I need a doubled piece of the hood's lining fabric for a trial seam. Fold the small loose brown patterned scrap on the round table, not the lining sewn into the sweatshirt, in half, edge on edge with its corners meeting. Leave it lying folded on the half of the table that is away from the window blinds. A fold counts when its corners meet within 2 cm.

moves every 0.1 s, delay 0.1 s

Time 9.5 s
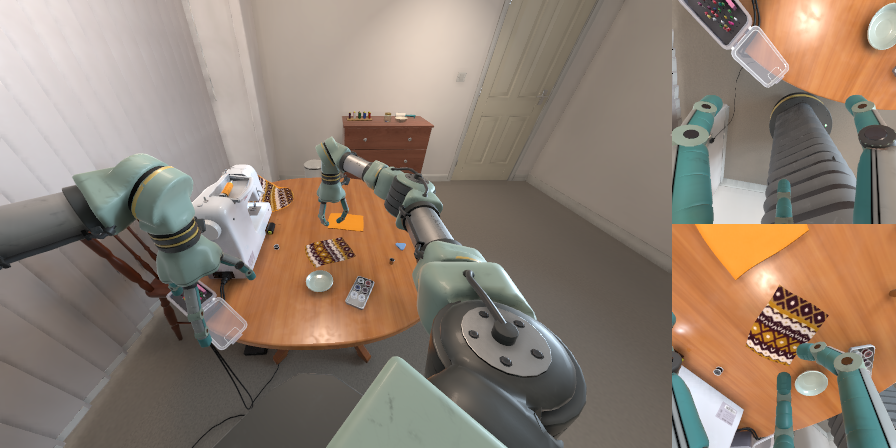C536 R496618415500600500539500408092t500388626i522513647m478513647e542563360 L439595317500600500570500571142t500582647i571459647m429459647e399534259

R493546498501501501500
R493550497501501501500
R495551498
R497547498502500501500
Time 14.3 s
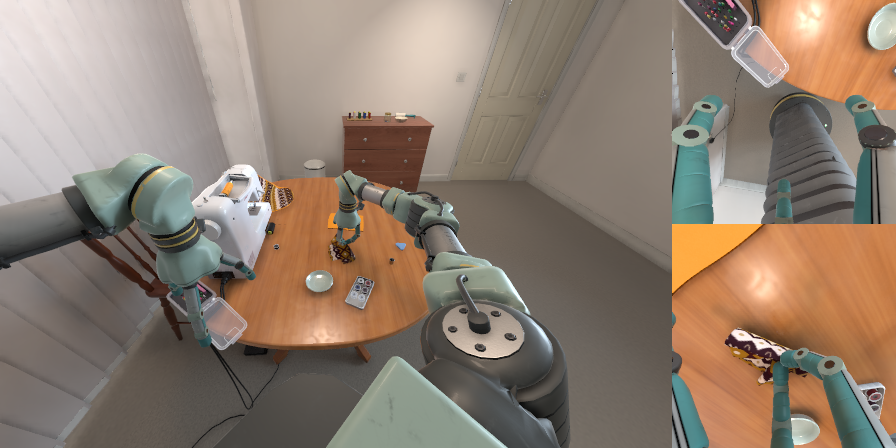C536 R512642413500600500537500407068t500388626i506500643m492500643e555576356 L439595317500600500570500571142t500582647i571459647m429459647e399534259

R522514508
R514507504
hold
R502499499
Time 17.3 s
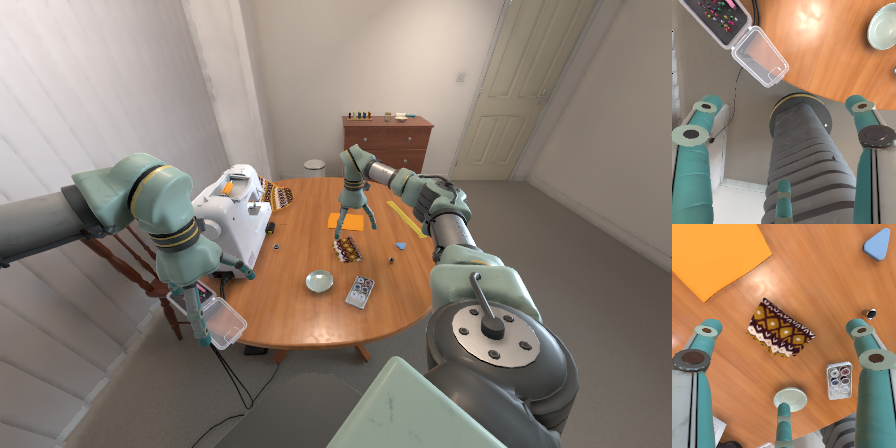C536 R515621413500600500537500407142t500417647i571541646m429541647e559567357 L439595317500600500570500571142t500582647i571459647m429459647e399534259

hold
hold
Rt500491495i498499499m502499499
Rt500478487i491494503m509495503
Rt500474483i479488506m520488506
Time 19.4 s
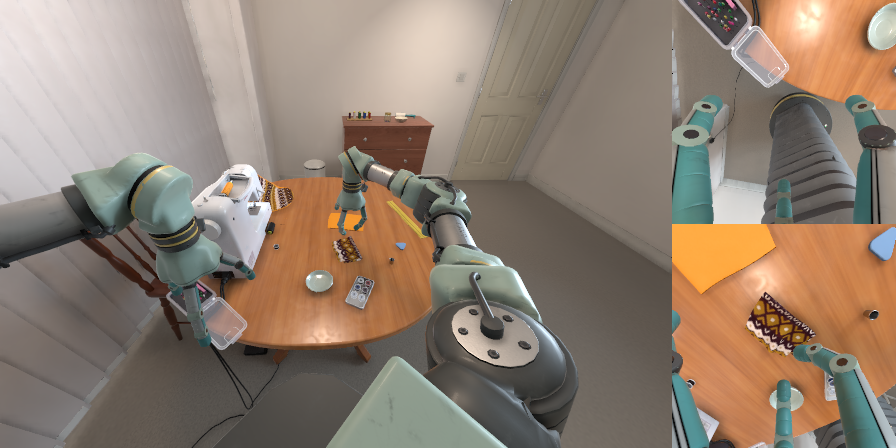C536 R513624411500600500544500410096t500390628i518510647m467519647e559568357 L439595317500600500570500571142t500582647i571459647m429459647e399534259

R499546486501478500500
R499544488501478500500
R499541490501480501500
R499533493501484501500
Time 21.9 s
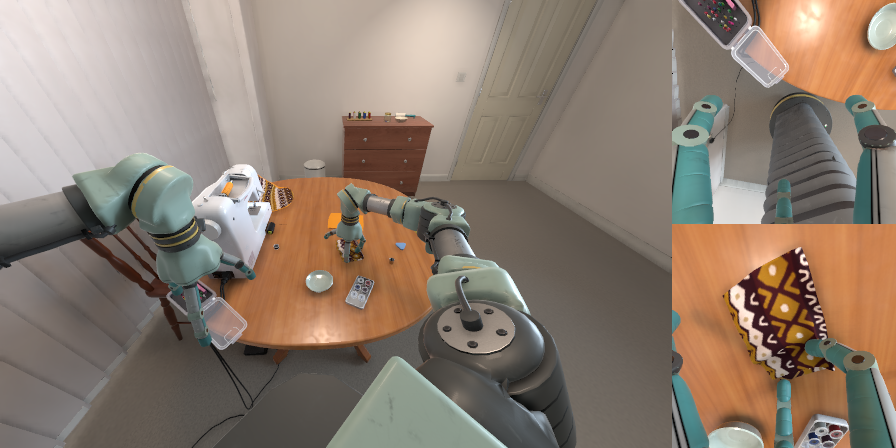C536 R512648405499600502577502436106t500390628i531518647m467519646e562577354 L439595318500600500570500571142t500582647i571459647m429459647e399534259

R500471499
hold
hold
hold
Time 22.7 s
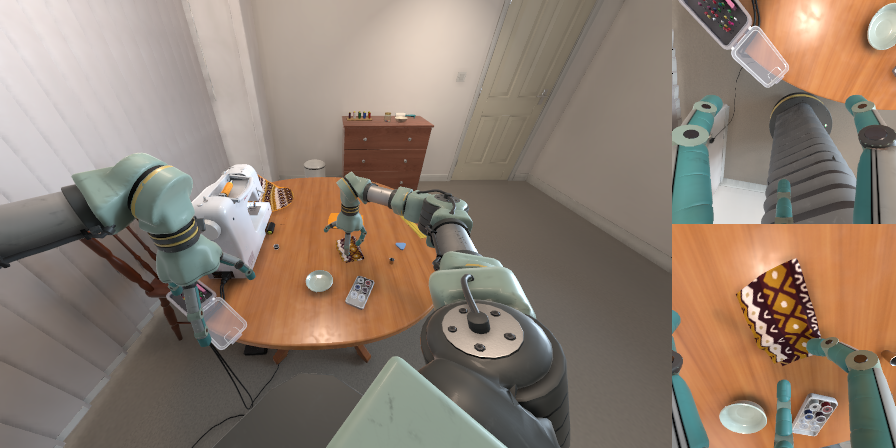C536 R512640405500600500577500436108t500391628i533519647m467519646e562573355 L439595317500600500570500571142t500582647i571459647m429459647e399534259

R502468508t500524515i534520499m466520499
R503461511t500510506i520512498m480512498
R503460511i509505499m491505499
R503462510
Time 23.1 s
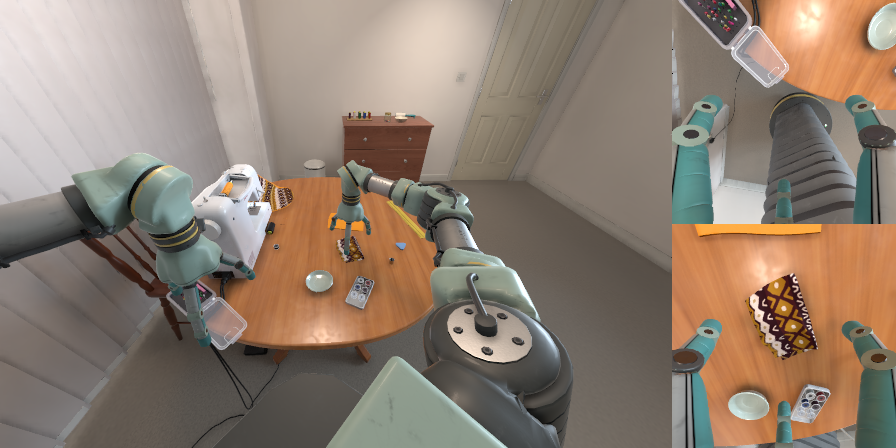C536 R513630409500600500577500436142t500418646i569540647m431540647e561570356 L439595317500600500570500571142t500582647i571459647m429459647e399534259

R503469508
R502475506
R501484503500500500500
hold
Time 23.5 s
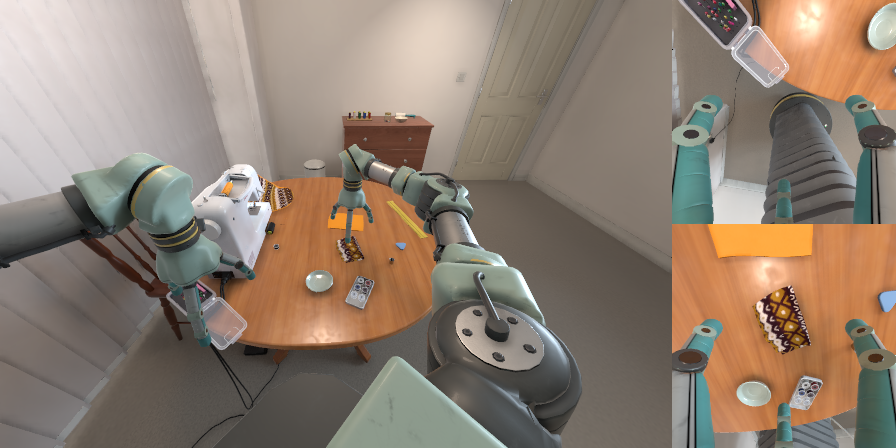C536 R514620412500600500577500436142t500418646i571541647m429541647e559565357 L439595317500600500570500571142t500582647i571459647m429459647e399534259

hold
hold
hold
hold
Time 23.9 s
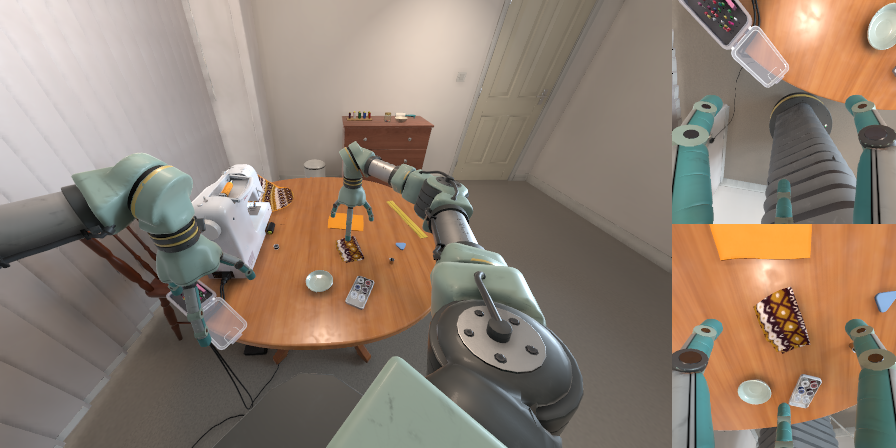C536 R514619412500600500577500436142t500418646i571541647m429541647e559564357 L439595317500600500570500571142t500582647i571459647m429459647e399534259

hold
hold
hold
hold
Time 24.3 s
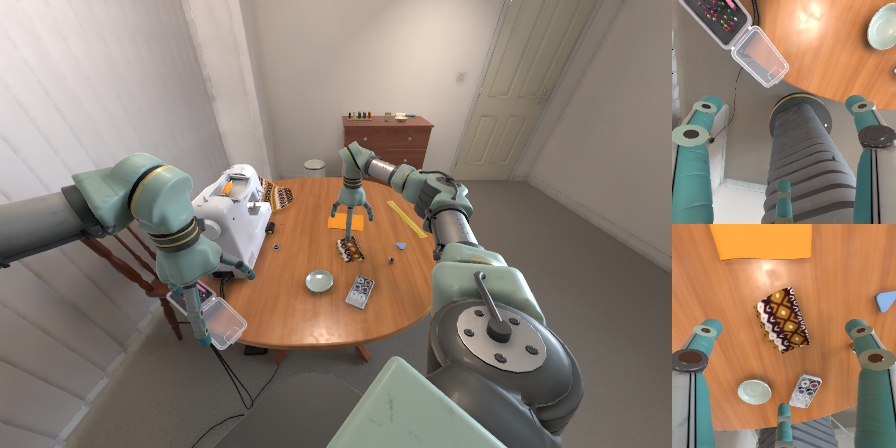C536 R514619412500600500577500436142t500418646i571541647m429541647e559564357 L439595317500600500570500571142t500582647i571459647m429459647e399534259

done
